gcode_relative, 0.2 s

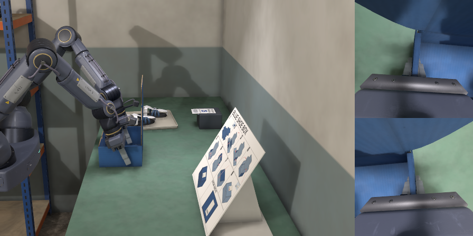R 553 -104 825, 37 0 -93, -1 -100 0, 9. L 550 127 823, 34 0 -94, -1 -100 0, 9. Base. Camera 640 -1709 1517, 6 95 -31, 100 -6 0

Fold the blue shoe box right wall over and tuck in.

T1 G91 G1 X0.0 Y-0.1 Z0.0 A0.1 B-0.2 C0.5 S24.4
T2 G91 G1 X-0.3 Y0.0 Z-0.3 A0.2 B-0.1 C0.0 S24.4
